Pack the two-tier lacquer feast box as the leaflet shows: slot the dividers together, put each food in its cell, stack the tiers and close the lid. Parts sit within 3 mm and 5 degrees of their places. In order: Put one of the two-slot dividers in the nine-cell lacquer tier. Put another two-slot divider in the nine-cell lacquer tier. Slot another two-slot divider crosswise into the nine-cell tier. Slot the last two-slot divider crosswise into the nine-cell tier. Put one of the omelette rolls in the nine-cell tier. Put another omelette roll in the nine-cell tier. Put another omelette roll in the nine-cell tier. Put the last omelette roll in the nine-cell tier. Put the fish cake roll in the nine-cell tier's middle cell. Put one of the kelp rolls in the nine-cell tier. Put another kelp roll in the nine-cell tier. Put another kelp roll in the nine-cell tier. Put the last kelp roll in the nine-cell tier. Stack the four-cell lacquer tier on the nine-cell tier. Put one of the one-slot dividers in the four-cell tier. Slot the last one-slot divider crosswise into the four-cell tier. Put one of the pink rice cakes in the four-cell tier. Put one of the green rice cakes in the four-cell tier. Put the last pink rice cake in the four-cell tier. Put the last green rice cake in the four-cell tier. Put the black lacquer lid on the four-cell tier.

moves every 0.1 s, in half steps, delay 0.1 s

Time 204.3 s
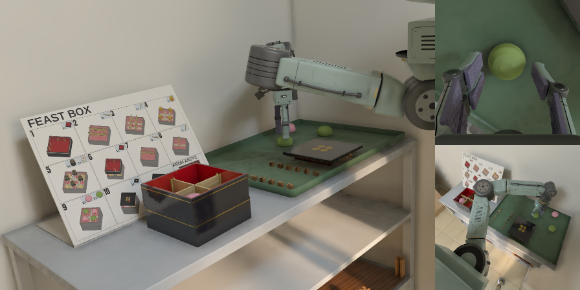C516 R541598624500600500500500400059e524533535

R500516500e500502502
hold
hold
R500500500500500500497
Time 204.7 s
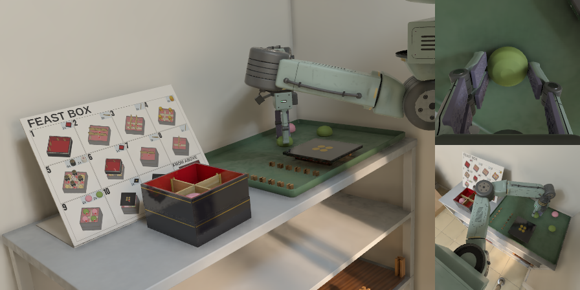C516 R541600624500600500500500400050e523534535

hold
R500500500500500500495
R500500500500500500492
hold
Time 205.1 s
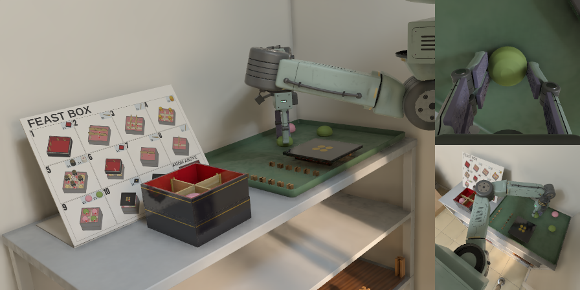C516 R541600624500600500500500400046e523534535

hold
hold
hold
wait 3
R502486500
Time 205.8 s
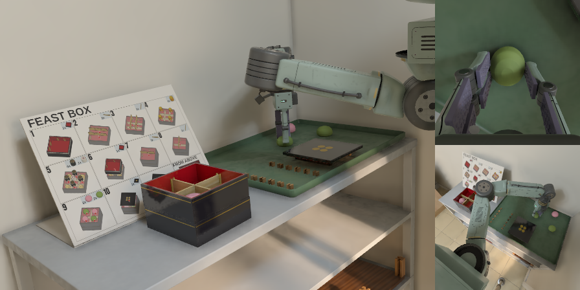C516 R541600624500600500500500400042e523534535

R502474502
R500476502
R500490500
hold
